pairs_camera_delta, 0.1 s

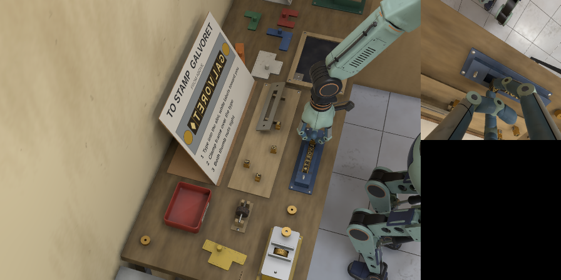R 305 -12 1676, 3 58 81, -31 78 -54, 22, tips 0 28 103, 12 7 146, -13 7 147. Base. Camera 1422, -2 -58 -81

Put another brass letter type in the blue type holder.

position x=+0 y=+3 z=+4 grip=-15 thumb thumb_x=+0 thumb_y=+0 thumb_z=+0 index index_x=-8 index_y=-1 index_z=-4 middle middle_x=+8 middle_y=+0 middle_z=-3
